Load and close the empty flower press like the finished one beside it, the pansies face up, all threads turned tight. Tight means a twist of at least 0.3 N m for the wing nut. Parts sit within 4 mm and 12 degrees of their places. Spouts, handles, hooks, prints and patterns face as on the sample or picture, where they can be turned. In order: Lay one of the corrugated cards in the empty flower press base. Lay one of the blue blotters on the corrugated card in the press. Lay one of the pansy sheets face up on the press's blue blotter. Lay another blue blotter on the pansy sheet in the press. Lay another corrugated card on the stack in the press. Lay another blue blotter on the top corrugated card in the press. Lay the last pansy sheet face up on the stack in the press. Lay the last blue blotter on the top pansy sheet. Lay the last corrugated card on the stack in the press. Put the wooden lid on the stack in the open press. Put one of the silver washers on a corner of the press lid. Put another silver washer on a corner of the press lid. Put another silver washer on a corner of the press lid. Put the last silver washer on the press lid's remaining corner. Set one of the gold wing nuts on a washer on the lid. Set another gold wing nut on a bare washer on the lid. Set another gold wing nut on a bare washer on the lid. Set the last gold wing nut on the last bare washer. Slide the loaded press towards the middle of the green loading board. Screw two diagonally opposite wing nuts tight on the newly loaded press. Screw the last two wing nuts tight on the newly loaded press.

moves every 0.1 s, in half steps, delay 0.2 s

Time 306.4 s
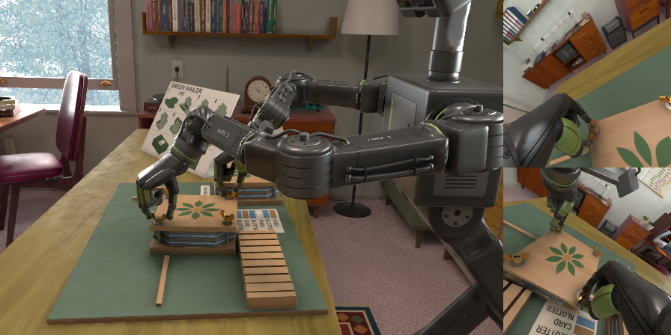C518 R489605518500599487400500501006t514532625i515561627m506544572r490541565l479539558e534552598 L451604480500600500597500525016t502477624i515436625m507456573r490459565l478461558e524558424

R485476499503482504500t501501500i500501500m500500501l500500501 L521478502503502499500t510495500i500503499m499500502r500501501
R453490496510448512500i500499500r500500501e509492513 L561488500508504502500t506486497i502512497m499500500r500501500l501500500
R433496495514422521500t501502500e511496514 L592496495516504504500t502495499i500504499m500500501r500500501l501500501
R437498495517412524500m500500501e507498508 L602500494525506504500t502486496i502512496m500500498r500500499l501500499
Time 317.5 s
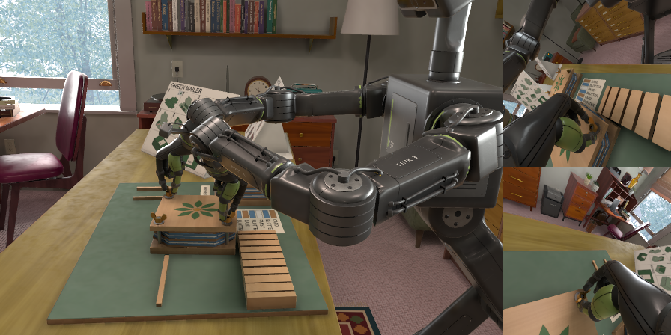C518 R451605518492600494439500579009t514530625i515563626m507544574r490540566l478539559e520561557 L490604480481597518436501423008t515469625i515437625m506456574r490460566l479461559e532567405

R502490501502502501500i499499500e498474495 L502490501499504502500t499498499
R498484504504426488500e495476567 L504486506484426492500t500498500i500502500
R500484504508394484500 L504482509480394486500t501495499i501505499m500500498r500500499l500500499e526484444
R501484503511390483500i500500499 L504482511483390480500t502490497i501509497m500500497r500500497l500500497e525478450
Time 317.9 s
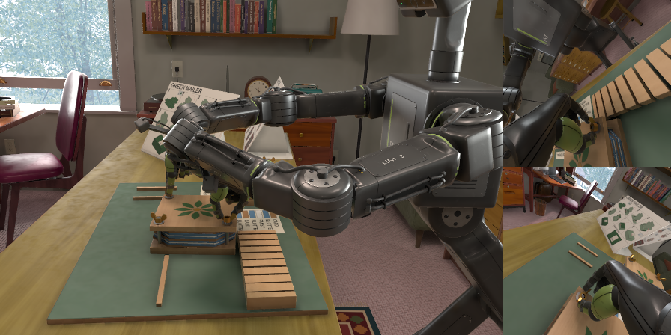C518 R451604517484599497474499596008t514530625i515563626m507544574r490540566l478539559e520557549 L489604480485594531411501454007t514469624i515437625m506456574r490460566l479461559e530567410

R500486500514392487500e510500573 L501484507489392478500t501502501i500498501m500500501r499500500l500500501e519476463
R499486497515396492500t499499500e510502564 L497486505494394477500m500500502l500500501e519478467
R502492496516400495500e514500556 L496490503498398477500i499494502r500500502e516480472
R504494497517400497500e515498550 L499494502503400477500e514482478
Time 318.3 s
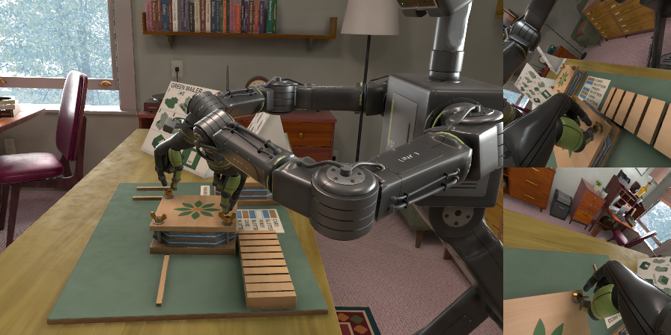C518 R451601518499600498413500548007t516532625i515562625m507544574r490540566l478539559e521554568 L490601481483599505471500404000t515462622i516443624m506456572r490460564l479461558e535563399

R504496500515402501500 L500496500506402479500
R504496500513404505500 L500498500512404481500e512504486
R505500498514404507500e508488533 L499498497514404482500e510530494
R506500501513406509500e508478524 L499498497516406486500
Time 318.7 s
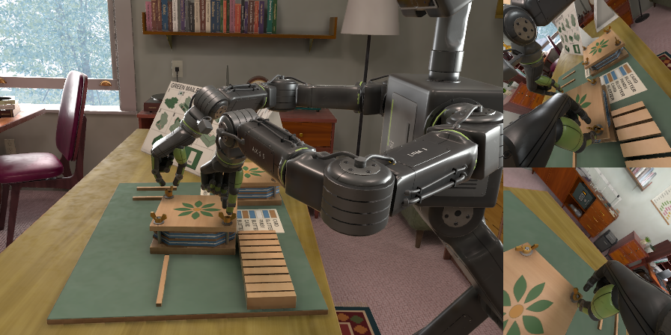C518 R451600517496599511405500468008t515531625i515562625m507544574r490540566l478539559e525554581 L489600481501600501552500414007t515469625i515438626m506456574r490460566l479461559e539559393

R505496503511410510500 L500498496517410488500
R505498503508412511500 L503500495518412491500
R507500504504412513500 L504500497520412497500
R506500505503412515500 L505498498521412499500
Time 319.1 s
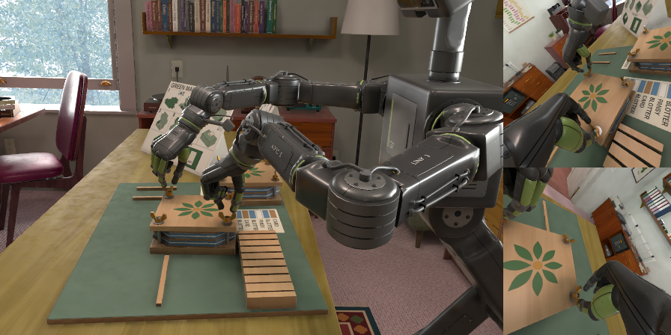C518 R452600517481597513447500415008t515531625i515562625m507544574r490540566l478539559e526554585 L489600480506599516594500466007t515469625i515438626m506456574r490460566l479461559e540564394

R504498506502412514500 L507498499520412501500
R504498505499408515500 L507500499518408505500
R504502505496412516500 L507504499517412506500e469526561
R503518504499444511500 L506516501511444505500
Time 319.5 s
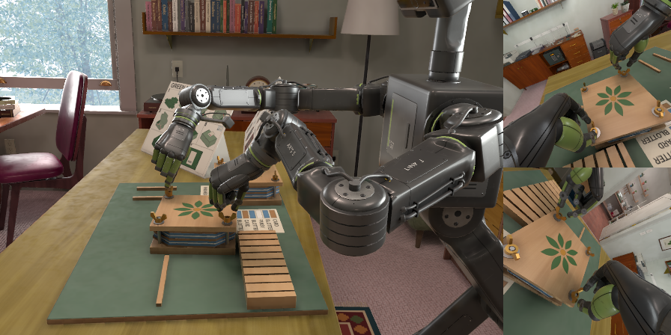C518 R452600518467594497509500400008t515531625i515562625m507544574r490540566l478539559e525560581 L489600480490595530595500531007t515469625i515438626m506456574r490460566l479461559e536570401

R503528499501486503500 L504530502502486501500
R504522497503534495500e508506524 L500522500493534496500
R502504496505572489500 L498506499486572493500
R503494495502586487500 L497496501481586493500
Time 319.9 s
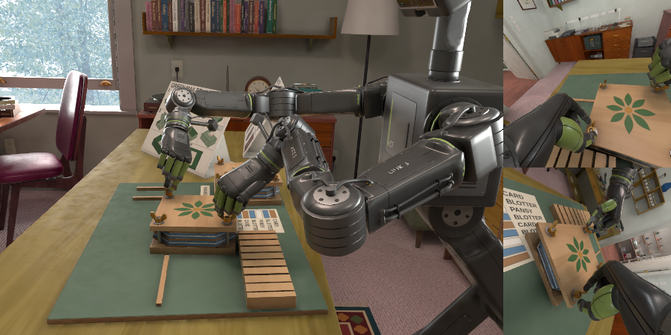C518 R452605518465593486537500407008t515531625i515562625m507544574r490540566l478539559e524562578 L489604481479593531583500556007t515469625i515438626m506456574r490460566l479461559e535573404

R501496494497586487500 L497494501481586497500
R497496496496584487500 L496496503482586500500
R497496496496584487500t501501499 L498496504483586503500t498500499
R496496498493584487500t501502499e495466493 L500496504482586504500
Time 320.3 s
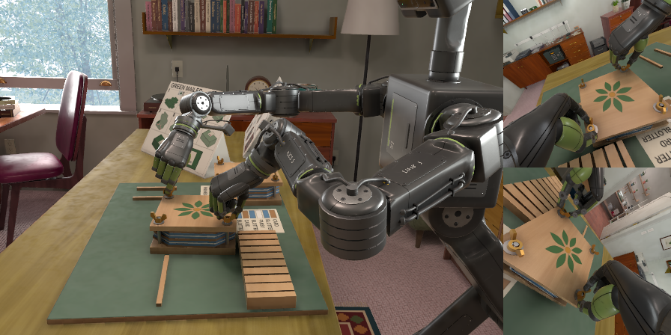C518 R452605518472596507477500403009t514530625i515563625m507544574r490540566l478539559e527558585 L489604480500597524600500499008t516469625i515437626m506456575r490460566l479461559e540568395

R498498499490588488500i500500501 L500496504482586509500
R497498501487590491500 L502494505485590512500t498500500e497472496
R499498502486592493500t501501500 L504496505488592514500i500500499e492468503
R498496504485594495500 L504496505489592517500
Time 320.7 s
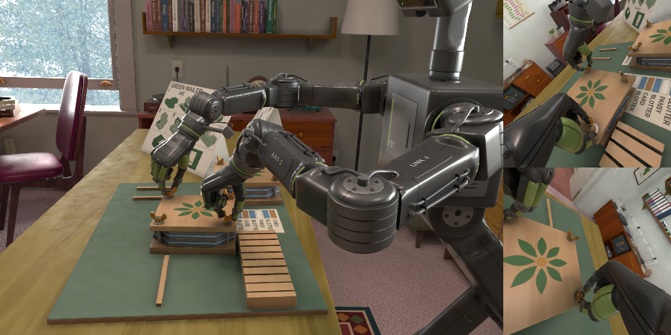C518 R452605517489598514424500435008t515531624i515563626m507544574r490540566l478539559e525552583 L489605481506600508580500440008t516470624i515437626m506456575r490460566l479461559e540563393

R500498504484596496500 L505496503492594521500
R500498504482598500500i499499499 L506496501495598522500
R503498504483600503500e483500444 L507498499499600524500t498498500i500501500
R503498504484602505500 L507498499503602524500
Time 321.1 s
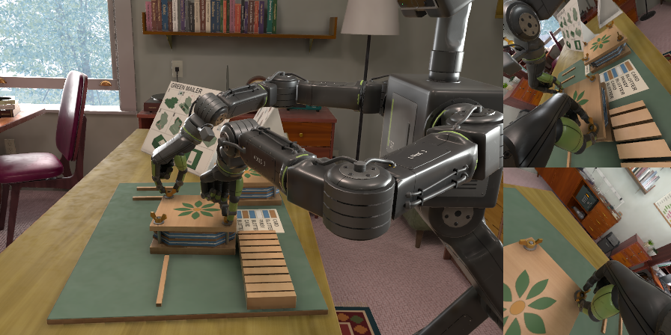C518 R451605517500600506400500499008t515531624i516563626m507544574r490540566l478539559e523552575 L489604481495600499523500403009t515470624i515437625m506456575r490460566l479461559e538562396

R504496505485604508500t501501501 L505498498506604523500
R505498503487604512500e492512424 L505500496511604523500
R506498501488604514500 L503500495516604522500t499499499
R507498499492604516500 L498500495519606516500t500498499i500501500e467498560
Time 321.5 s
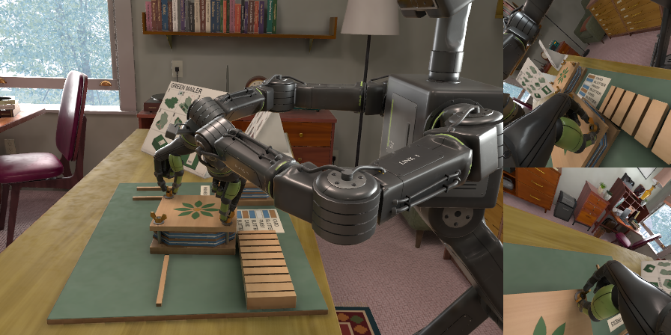C518 R451605518495600495427500569008t515530625i515562625m507544574r490540566l478539559e520553561 L490604481481597512450500414008t514470625i515437625m506456575r490460566l479461559e534566403

R507500499495594515500t502502499 L497500496519596512500
R505498498497556510500 L499498497512558508500i500502500
R504498502500520504500 Lt500499500
hold
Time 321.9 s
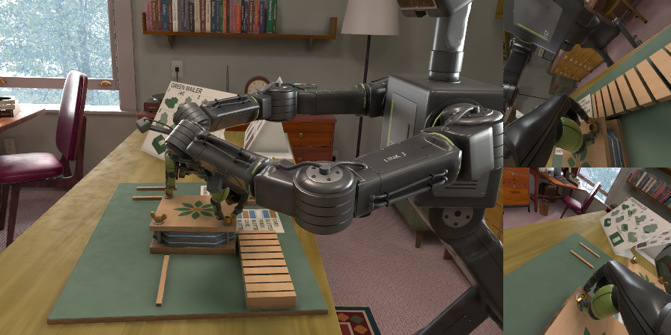C518 R452605518483598497484500599008t514531625i515562625m507544574r490540566l478539559e520555546 L490605480487593535407501462007t514469624i515437625m506456575r490460566l479461559e529566411

hold
Ri499500500
Rt502501499
Ri499501500
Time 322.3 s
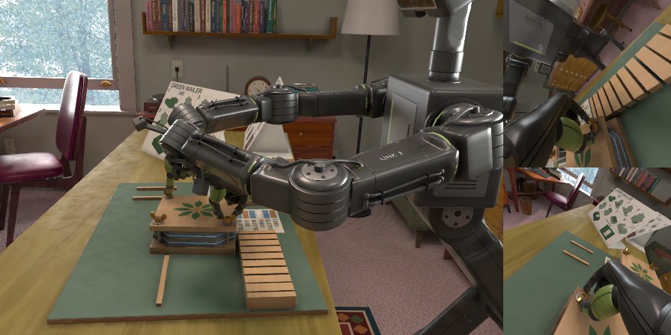C518 R452605518481598499492500600008t515531624i515562625m507544574r490540566l478539559e520556543 L490604480488592537405500470007t515469624i515437625m506456575r490460566l479461559e528566413

Lt501500500
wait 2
R500492504502454492500t502502500e495486549 L504492505489456495500t500501500e513490471
R498486504505408485500e495478594 L505486507481410488500e524486445
R500482504509388482500i500499500e500478601 L506480510481390484500i500499500e529482438
R502484501511386483500t500500501e506482590 L505480512483388480500i500499500
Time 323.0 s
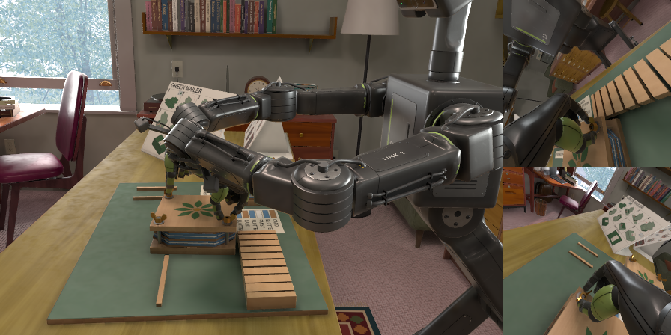C518 R451604518487599495460499592007t516531624i515563625m507544574r490540566l478539559e520553554 L489604480482595526419500442007t515469624i515438625m506456575r490460566l479461559e531564407

R500484500514388487500t499499501e511484580 L501480507489388478500e511484474
R500486500516392490500e513488567 L499484506494392477500e519478467
R501490498516396495500i500501500e515494559 L498490504498398477500e517470471
R502492496516400499500t499500500e513500549 L497492501502402479500
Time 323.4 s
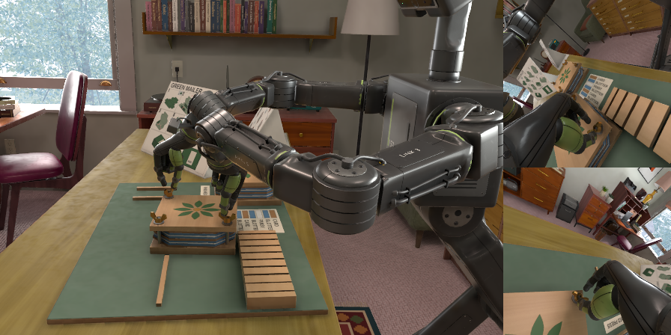C518 R451601518499600500409500542007t516531625i515562625m507544574r490540566l478539559e521550568 L489601481485599503477500403008t515470624i515438625m506456575r490460566l479461559e535561399

R505498498515404501500e512506542 L500496500506404479500
R505500498514406503500 L500496500510406480500e513494484
R504498500515406505500e512498529 L500498500512408481500e509528491
R506500501513410509500 L501502498514410485500e506560501
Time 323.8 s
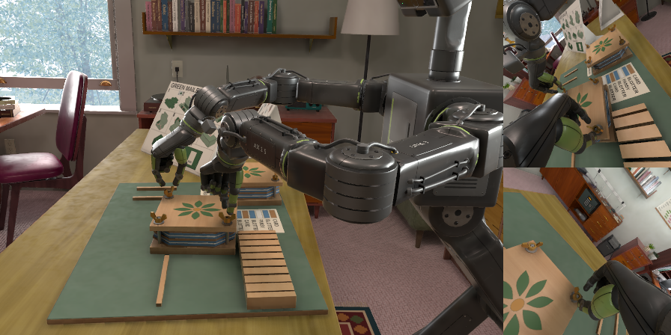C518 R452600517496599511405500469007t515531625i515563625m507544574r490540566l478539559e524549579 L489600481500600500548500412008t515470624i515438625m506456575r490460566l479461559e538554394

R506500501511414510500 L500500496514414489500e504576509
R505496503508416511500 L500496496515418492500
R504498505505416512500 L502500496517418493500
R506498505504416513500 L504498497519418498500
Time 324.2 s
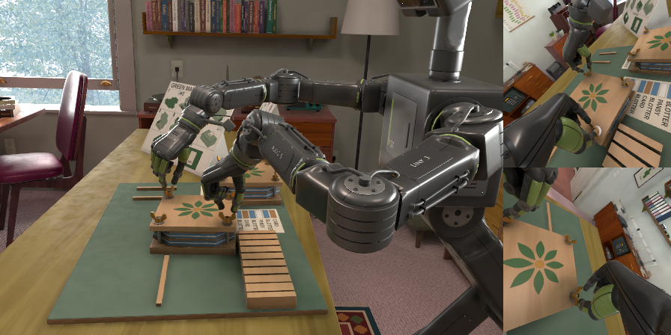C518 R452600517481597513444500417007t515531625i515563625m507544574r490540566l478539559e526550585 L489600481506599514591500459008t515470624i515438625m506456575r490460566l479461559e540564394

R507500504503414515500 L505498498518416500500
R504498505501410516500e487542460 L508500497519412503500
R504500506499408515500 L507502499520410505500
R504516505497434510500 L507514499513436505500
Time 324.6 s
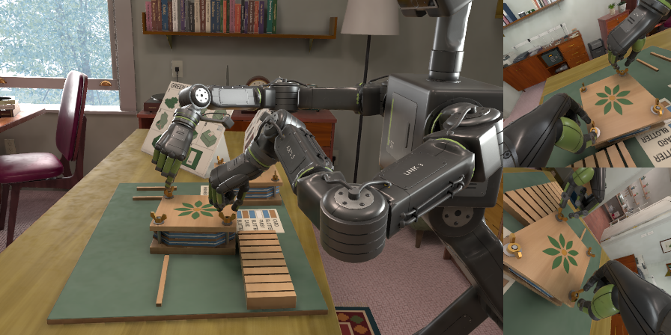C518 R452600518467595499502500400007t515531625i515563625m507544574r490540566l478539559e526557584 L489600480494596529598500520008t515470624i515438625m506456575r490460566l479461559e538570397

R503528499 L504528500
R502524496502526496500 L500526500493528496500
R502506496505568491500 L496510503483576494500
R502498496503588486500 L496496503479598494500e523460446
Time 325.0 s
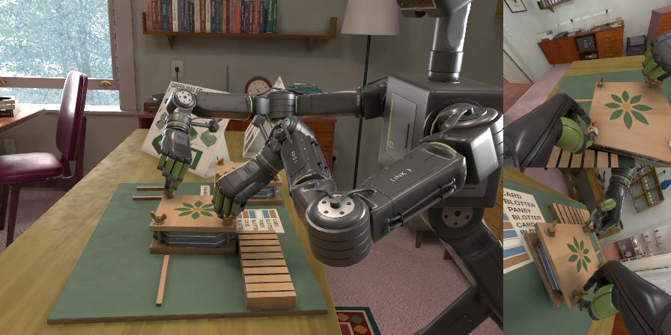C518 R452605518465593488531500405007t515531625i515563625m507544574r490540566l478539559e524563577 L489604480484594531589500546008t515470624i515438625m506456575r490460566l479461559e536576403

R501496494498588486500 L498494504479600498500
R498496495496588487500i500499500 L498494504479598503500t499499500
R497496496495586488500t501500499e497462505 L500496504481596506500
R498498499493584487500 L500496504484594510500
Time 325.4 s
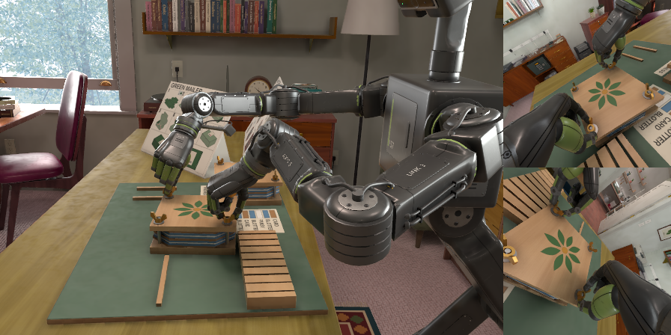C518 R452605518475596509468500405008t514530625i515563625m507544574r490540566l478539559e527561585 L489605481505598518597500477008t516470624i515437625m506456575r490460566l479461559e540569395

R497498501490586488500 L502496505485596512500t498499500
R497498501488590489500 L504496505485598517500i500501500
R499496502486592493500t501501500 L504496505487600520500
R498496504487590495500i499500500e488494467 L505496503494600521500
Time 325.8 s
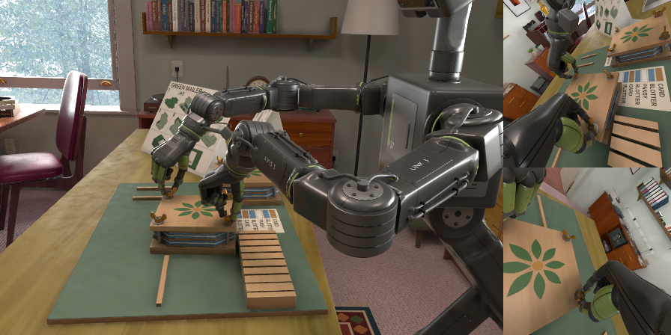C518 R452605517489598514423500436008t515530624i516563625m507544574r490540566l478539559e526555584 L489605481505600503566500424008t515470625i515437625m506456575r490460566l479461559e540566394

R500498504486590497500 L506498501497600523500
R500498504484594501500e485498454 L507498499501602525500
R503498504483596503500 L506498496503604524500
R503498504484598505500 L505498496508610524500t499498499
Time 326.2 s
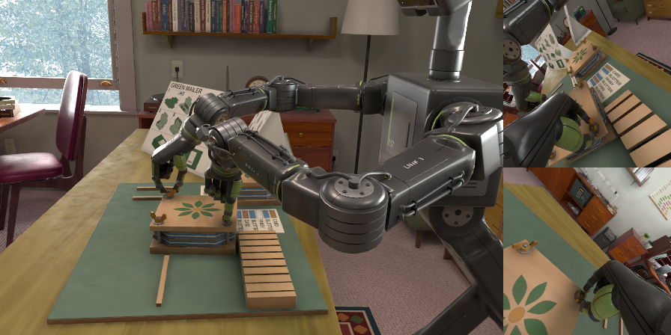C518 R451605517500600506400500498008t515531624i515563626m507544574r490540566l478539559e524554578 L489604481489599501498501400008t515470625i515437626m506456575r490460566l479461559e538566397

R504498505485600508500e488506436 L503500495515614523500i500502499
R505498503486602511500t501501501 L501500494520614519500
R506498501488604514500 L500500496521608515500e467494564
R507498499492604516500 L499498497515572510500i500501500
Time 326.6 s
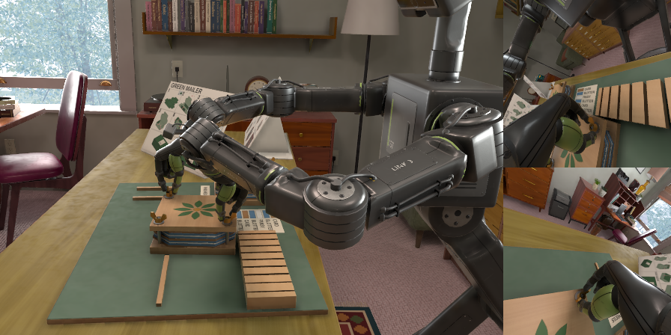C518 R451605518496600495425500566008t515530624i515563626m507544574r490540566l478539559e521555566 L490605480481595523425501434007t515469624i515437625m506456575r490460566l479461559e533569405

R507498499495592515500e502502404 L502498501504522505500
R503494499498522504500t501502499 L505492503490464497500t499500500
R499488502503440490500e497480555 L506486505480416490500
R499484506508398484500t501501499 L504484509479394485500i500499500
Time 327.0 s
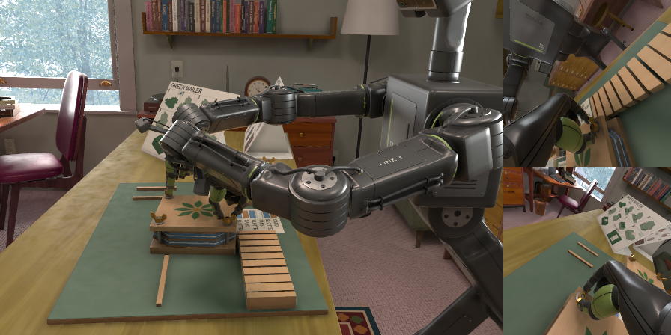C518 R452605517483598497482500598008t515531625i515563626m507544574r490540566l478539559e520557548 L490604480487592536406500466006t515469624i515438625m506456575r490460566l479461559e529569414

R500484504511388483500 L504484511482388482500t501501500e527486447
R500484500514390487500t500499500 L500484509489390478500e523478455
R499484497516392490500 L497484505492392476500
R501488498516394495500 L498488504497394476500
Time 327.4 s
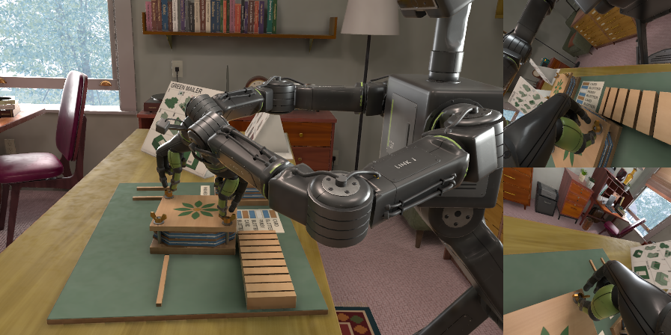C518 R451602518497600496421500562007t515532624i515563626m507544574r490540566l478539559e520553563 L490602481481598509457500410007t515469624i515438625m506456575r490460566l479461559e534567403

R503494499515398497500 L499492502503398477500
R505498498516402499500e513500545 L500496500506402479500
R505498498516402504500 L498498499510402480500
R505498498514404507500e511498532 L499498497514402482500
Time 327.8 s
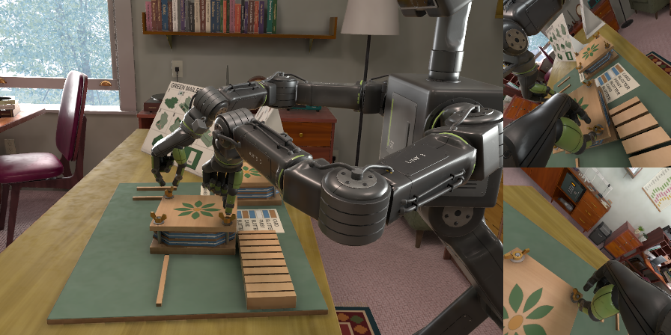C518 R451601518499600508401500489007t515531624i515563626m507544574r490540566l478539559e523551576 L489600481497600499532500405008t515469624i515437625m506456575r490460566l479461559e538563396

R506500501512406508500 L499498497517404484500e506514496
R505498503511410510500 L502498496517410488500
R505500503508412511500 L502500496518412491500
R505498503506414514500 L504498497519414494500
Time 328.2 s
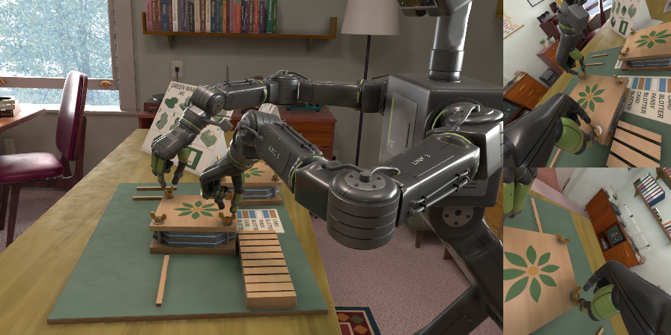C518 R452600517486598514432500427007t515531624i515563626m507544574r490540566l478539559e526551584 L489600481506599511586500449008t515469624i515437625m506456575r490460566l479461559e540563393

R506500505503416515500e498524495 L505500498519414498500
R506500505502416514500e490520479 L505500498518416500500
R504496505502412514500e486518461 L507500499519414503500
R504498505499410515500 L507500499519410507500
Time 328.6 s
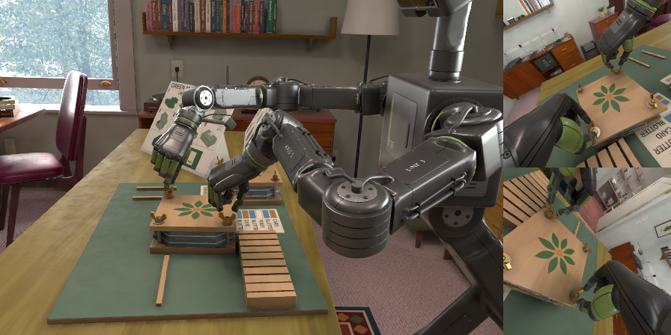C518 R452601518470595503488500401007t515531624i515563626m507544574r490540566l478539559e527556585 L489600480497596527599501510008t515469624i515437625m506456575r490460566l479461559e539568396

R503508504496432512500 L507510499514432507500
R504528502499468506500 L504526500505470503500e493520523
R504526497503516499500 L500526500495516497500
R503512495505560491500e513498540 L497512501488560494500
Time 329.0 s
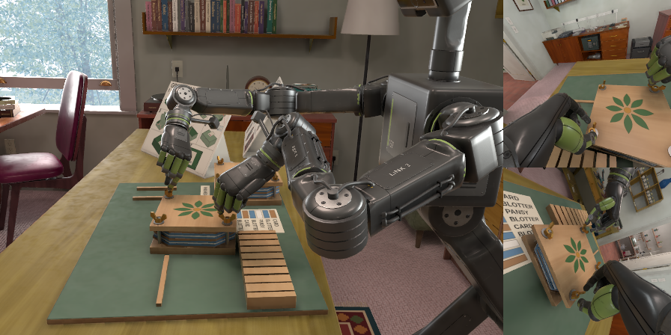C518 R452603518465592484541500409007t515531624i515563626m507544574r490540566l478539559e524561576 L490603480476592532580500560008t515469624i515437625m506456575r490460566l479461559e534574406

R503498495502582487500e516480548 L496498500483582494500
R501496494500586487500 L497496501482586495500
R498496495498586486500 L499496502481586497500
R497496496496584487500 L498496504481586502500
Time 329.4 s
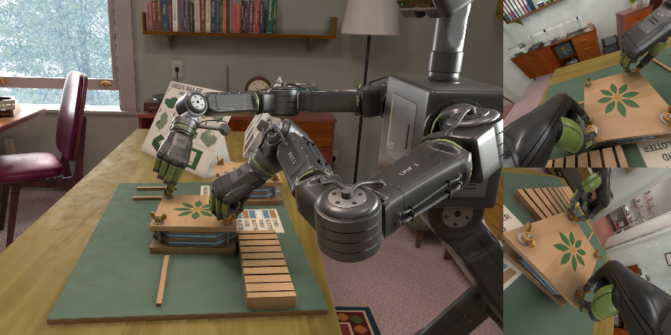C518 R452605518468595501498500400008t514530624i515563626m507544574r490540566l478539559e526559583 L489605481493596528598501521008t516470624i515437625m506456575r490460566l479461559e537571399

R498496499492584489500 L500496504482586504500
R498496499492584489500 L503496504483584507500t499499500
R497496501489586490500i500499499 L502496505486586511500t498499500
R497498501488588492500t501501500e489480474 L502496505486588513500i500501500e493466501
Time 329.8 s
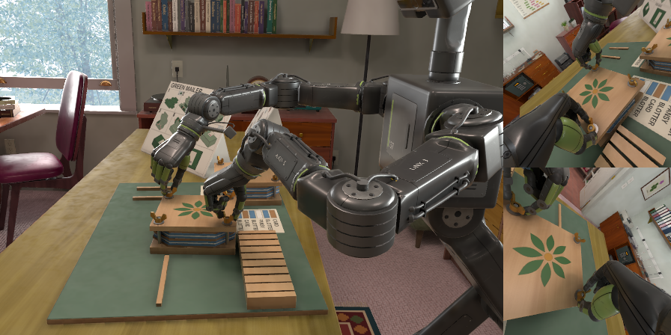C518 R452605517485598513435500424008t515530624i515563626m507544574r490540566l478539559e526552585 L489605481506599512588500452009t516470624i515436625m506456575r490460566l479461559e540565393

R498498504486592493500 L504496505487590516500
R498496504484594496500 L505496503488592519500t499498500i500502500
R500498504483596498500e486498457 L505498503494596521500
R503498504484598501500i500500501 L506498501497598523500
